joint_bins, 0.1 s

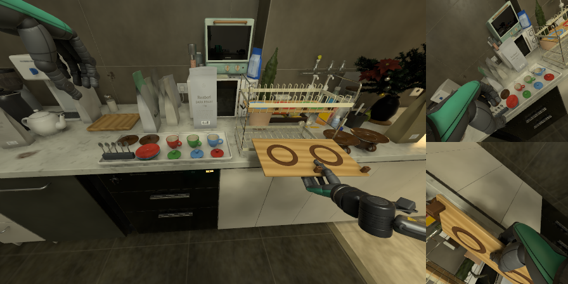R joints 76 94 -101 130 -9 -39 -85, 501 -365 106, 98 -1 20, 20 -4 -98, 2, tips 16 36 124, 21 53 126, 4 53 125, -13 51 122, -27 49 109. L joints 141 73 -88 122 89 -90 48, 419 249 399, 17 1 -99, -99 1 -17, 30, tips 15 -24 125, 21 -69 125, 4 -69 125, -12 -70 122, -27 -72 109. Torso joints 261. Base. Head 0 30. Camera 137 0 471, 81 0 -58, 0 -100 0

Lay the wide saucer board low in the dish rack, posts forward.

129 117 131 117 137 127 121 0 128 128 128 128 128 128 128 128 128 128 128 128 128 128 128 128 128 128 129 128 128 128 80 128 128 128 128 128 128 128 128 128 128 128 128 128 128 128 128 128 128 128 128 128
